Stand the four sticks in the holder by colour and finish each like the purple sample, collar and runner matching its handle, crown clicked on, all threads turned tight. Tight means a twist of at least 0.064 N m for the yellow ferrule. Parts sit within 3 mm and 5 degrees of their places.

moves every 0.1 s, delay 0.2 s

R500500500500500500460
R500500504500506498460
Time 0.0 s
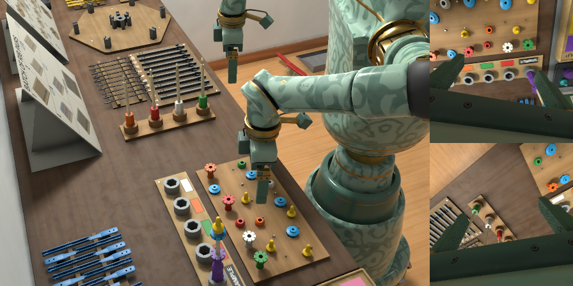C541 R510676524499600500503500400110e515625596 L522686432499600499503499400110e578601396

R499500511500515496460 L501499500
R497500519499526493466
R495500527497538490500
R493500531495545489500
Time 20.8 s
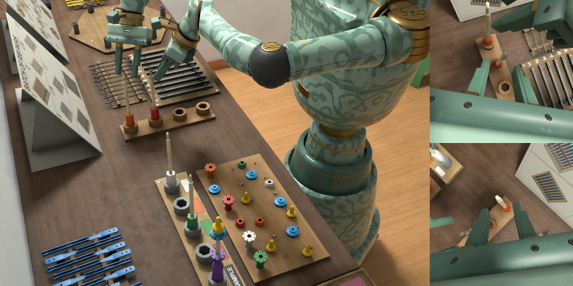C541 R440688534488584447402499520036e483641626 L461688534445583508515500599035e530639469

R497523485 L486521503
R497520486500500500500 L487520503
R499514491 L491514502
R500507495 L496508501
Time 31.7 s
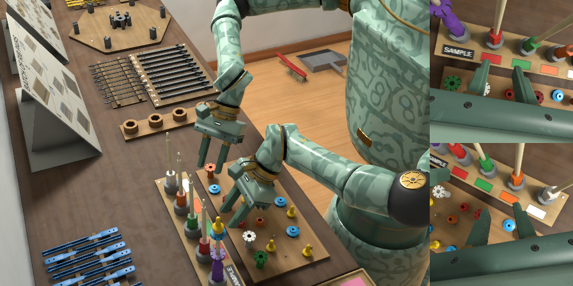C541 R501709465476585453410498543036e513650562 L509714431451585480461499592036e580650387

R547517514501484499500 L511514521
R547517512502485499500 L506508513
R547516511502486499500 L502503505
R539514509501488499500
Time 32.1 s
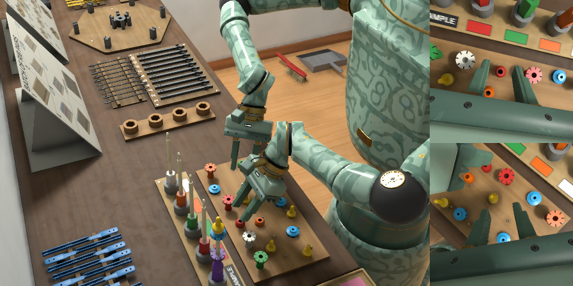C541 R522717471488586450402498520036e515653567 L514721441453586480460500592036e577655393

R528510506500491500500
R516505503500495500500e499501498
R507502501e498498497 Le499497499
Re499499499
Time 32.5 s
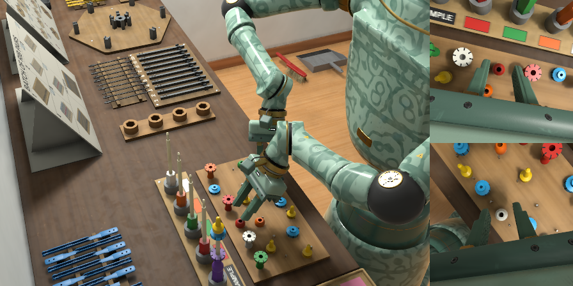C541 R535722474495586450400498507036e516656568 L514722441453586480460500592036e577655393

hold
R500499500500500500497 L501499501500500500497
R500504500 L501505500
R500513501 L500514500
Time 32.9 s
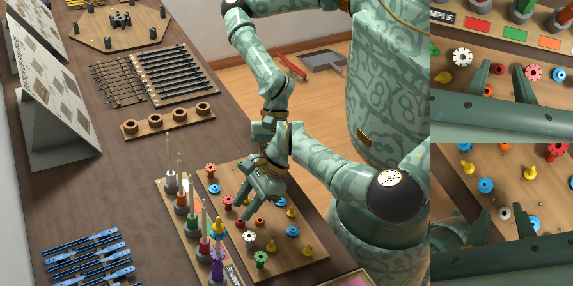C541 R535722474495586450400498506036e516656567 L514722441453586480460500592033e576654393

R500519501 L500519500
R500519500501500500500 L501519501
R501514500 L501515500
R501509501500500500500 L501509500
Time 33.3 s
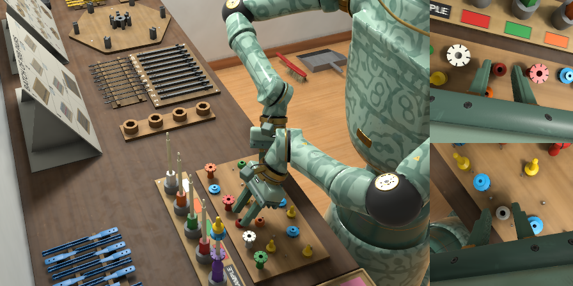C541 R535729474496587450400498506033e517660567 L514729441453586480460500592033e577659394

R500504501 L500504500
hold
hold
R501500500500500500482 L501499500500500500482
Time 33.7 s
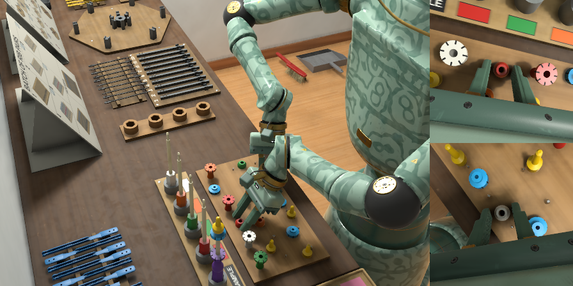C541 R535732474496587450400498506033e518662567 L514732441453586480460500592033e577660395

hold
hold
hold
hold
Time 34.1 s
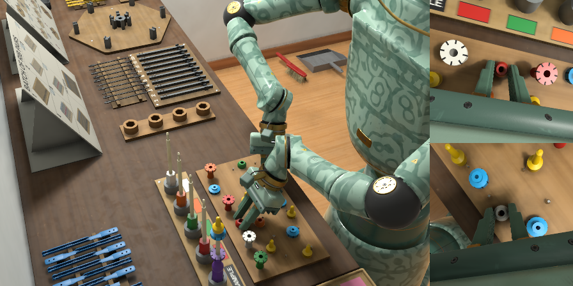C541 R535732474496587450400499506022e518662567 L515732441453586480460500592023e577660395

R500495500 L500495500
R500489500500500500490 L500489500500500500490
R495484500500503500500 L499481498
R487480499500508500500 L496472494
R479477498500513500500 L494465490
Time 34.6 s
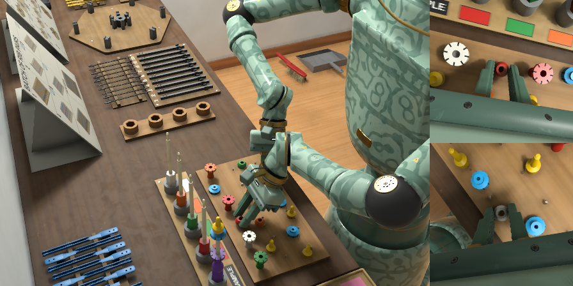C541 R534728474495587450400498508022e517660567 L514727440453586480460500592023e577658393

R473474497500516500500 L491459485
R469473498500517500500e496485499 L488456483
R468473498500518500500e495483498 L487457481
R468473498500518500500 L487457480
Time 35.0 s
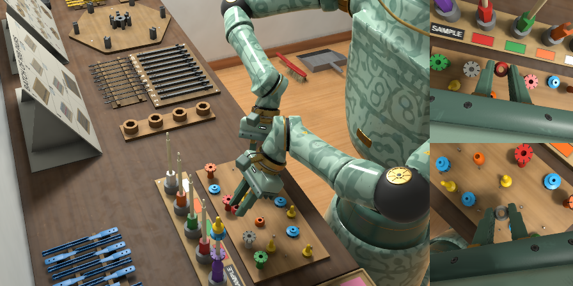C541 R522717473484587453405499531022e515654568 L510709434453586480461500592023e578647388

R469474498500517501500 L486458480
R468473498500518501500 L485459480
R467472499500518500500 L485459479
R468473499501518500500 L487466482
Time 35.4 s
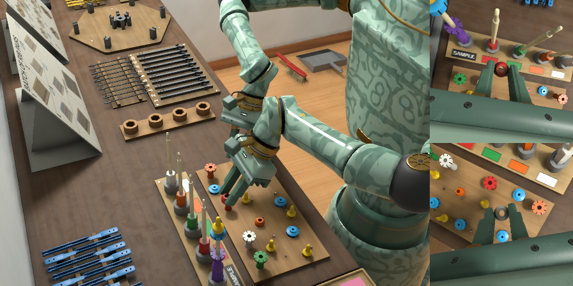C541 R508705472471586458417499556022e513648566 L504691426453586480461500592023e580636385

R468473499501518501500 L491476487
R468473499500518501500 L495486492
R468473500500518500500 L498494497
R469474500500517500500
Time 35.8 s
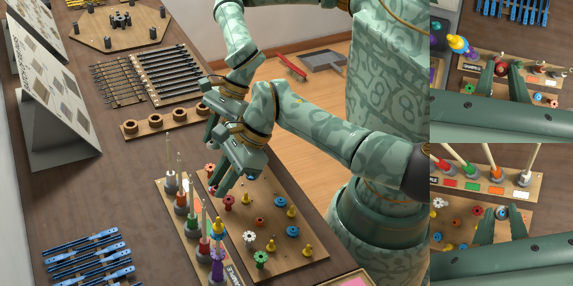C541 R494693472461586468436499576022e512641562 L500680419454586480460500592023e581631384

R469473500500517501500
R474477501500515501500
R482484500500511501500
R490490500500506501500
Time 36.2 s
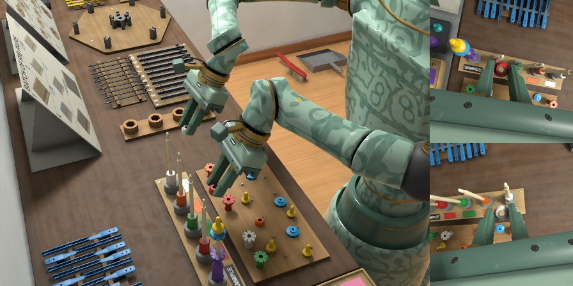C541 R480682472455587479457500590022e511634556 L500679419453586480460500592023e581631384

hold
R500499501
hold
hold
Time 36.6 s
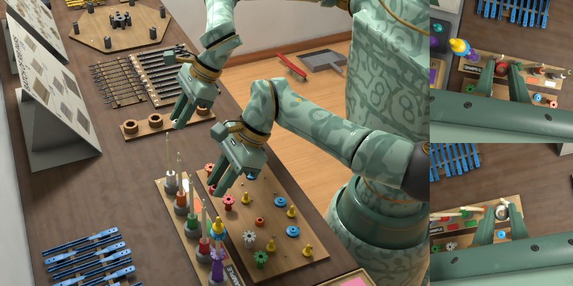C541 R478679472453586481462500592022e511633554 L500680419453586480460500592023e581631384

R497501499 L497500498
R492502497 L492502496
R489503495 L489503495
R488503495 L488503495
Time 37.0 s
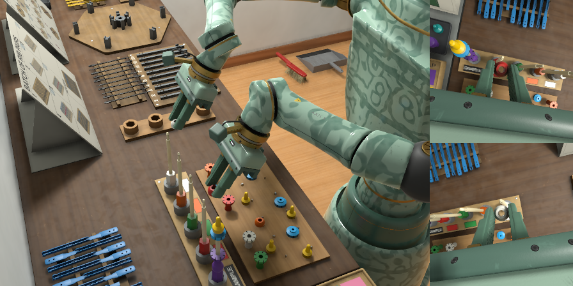C541 R476680472453586481462499592022e511633554 L498680418454586480460500592023e580631384

R491505497 L492505497
R497509499 L497509500
R500512500 L500512500
R501512500 L501512500
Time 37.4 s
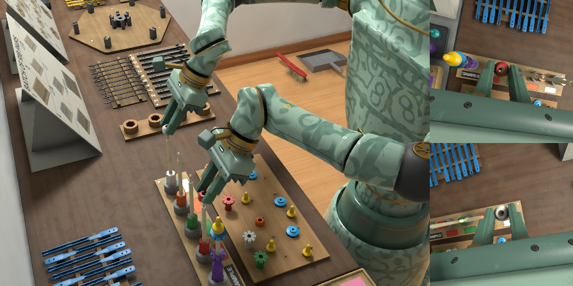C541 R472683470453586481462499592022e511635552 L494683417454586480460500592023e578634386

R501509501 L501509500
R500505501 L501506500
R500504501 L501505500
R501505500 L501505500
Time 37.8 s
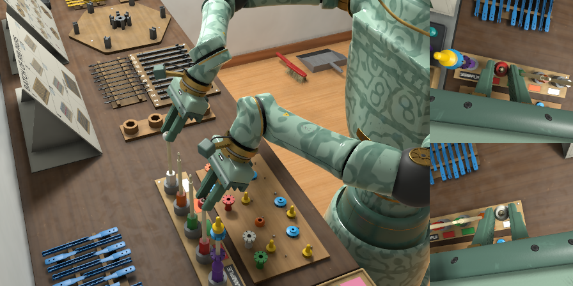C541 R472687470453586481462500592022e511638552 L494687417453586480460500592023e579636386

R501504500 L500503500
hold
hold
R501501500 L501501501
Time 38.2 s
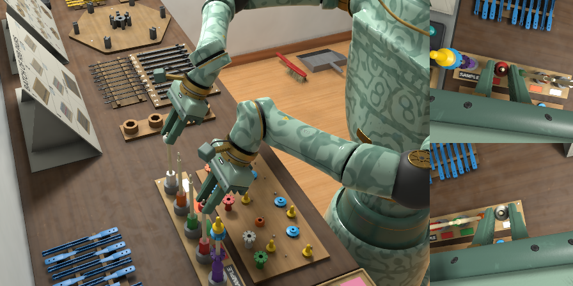C541 R472689470453586481462499592022e511639552 L494689417454586480460500592023e579637386

R500508500 L501508501
R500516500 L501516500
R500526500 L500526500
R501534500 L500534500
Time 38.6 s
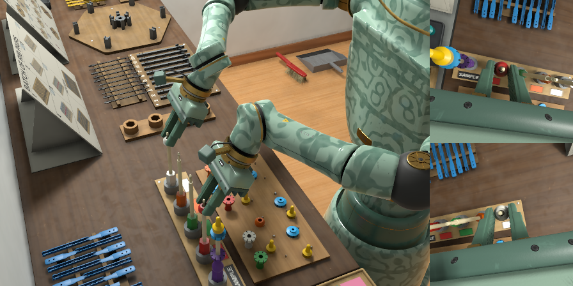C541 R472693470453586481462500592022e511641551 L494693417454586480460500592023e579639386

R501537500 L501537500
R501535500 L501536501e500516504
R501528500 L501528501
R501521501 L501520500
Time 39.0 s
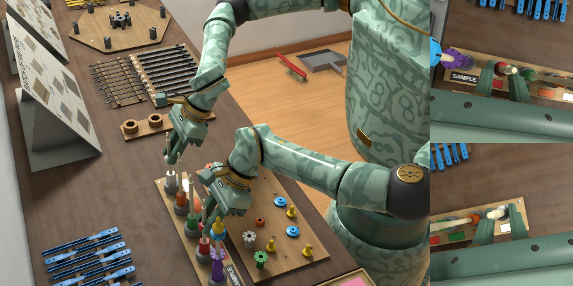C541 R472708470453586481462499592022e512650550 L494709417454586480460500592023e578647388

R501512501 L501512500
R500506500 L501507500
R500503500
L500500500
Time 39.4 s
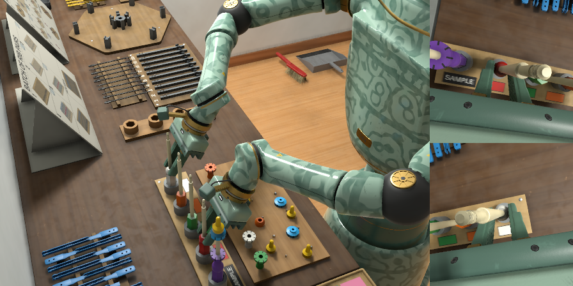C541 R472715470453586481462499592022e513654550 L494716417454586480460500592023e578651389

hold
hold
R501499500500500500511 L501500500500500500510
hold
hold
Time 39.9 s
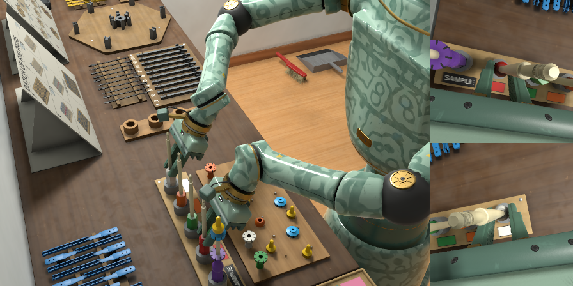C541 R472716470453586481462499592022e514654549 L494716417454586480460500592024e578651389

hold
R501499501 L501499501
R505499502e499494502 L504498502
R510498504e498490504 L509498504
R515496507e497489507 L516496506
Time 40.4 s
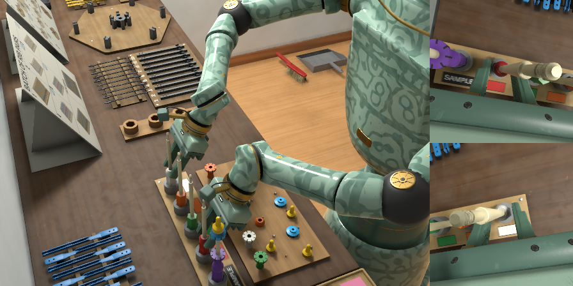C541 R472716470453586481462499592033e513653550 L495716417454586480460500592033e579651389

R519496509e498491511 L521496509500499500500
R520497509500494499500 L525498515500494500500
R521500509500488499500 L530502521501488499500
R523502510500485500500 L533507527501485499500
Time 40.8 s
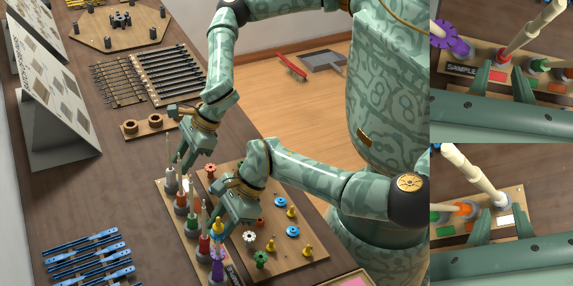C541 R479714473453586480460499592033e513649555 L502715420453586479459500591033e581650386

R524503511500483500500 L535511530500484500500
R524504512500482500500 L535512531499483500500
R524504512500482499500 L533512530500484499500
R524504512500483499500 L525509524500488499500
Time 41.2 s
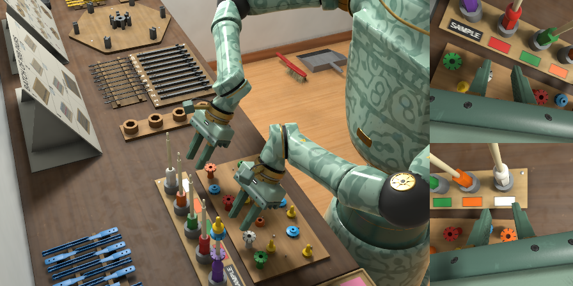C541 R489715478459586470439499579033e514650566 L517718432459586470439499579033e577654392

R524505511500483500500 L517506516500491499500
R525505512500483500500 L509503509
R525505513500483500500
R524505512500482499500 L501500501
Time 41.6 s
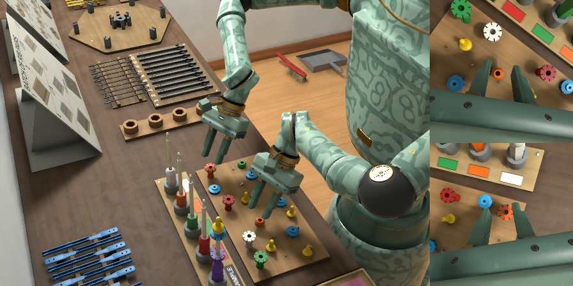C541 R500717483469586460420499560033e516650575 L526722441465586464427499568033e573656398

R524505512500482499500 L501500500
R524506512500483500500
R523505512500485500500
R518504510500488500500
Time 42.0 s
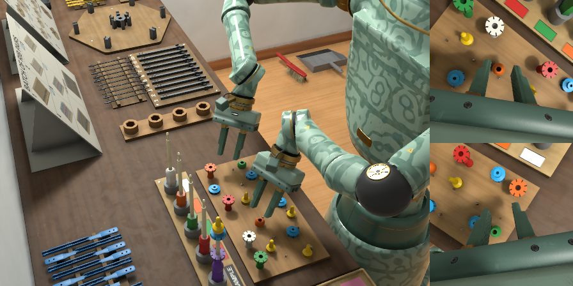C541 R511720488481587454407499536033e519649583 L526722442465587464427499568033e573656398

R512503506500491500500
R506502503
hold
hold
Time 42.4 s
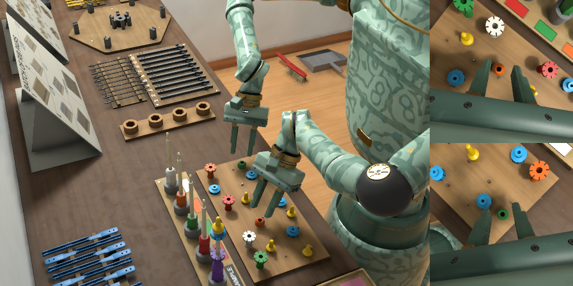C541 R518722492489587451402498520033e521649586 L526722442465587464427499568033e573656398

hold
hold
R501508500 L500508500
R501517499 L500517500499499500500
R501520499 L501520500
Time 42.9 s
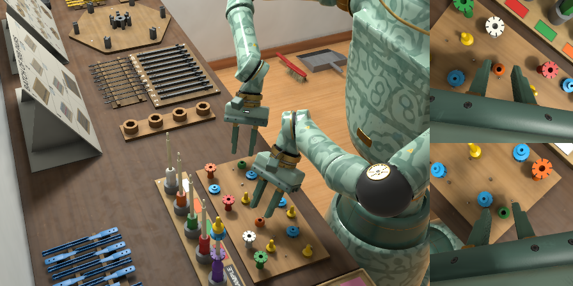C541 R517722492489587451402498520033e521650586 L526722442465587464427499568033e574657398

R500517500 L500517500
R501512500 L500512500
R501507501 L501507500
R500503501 L501503500
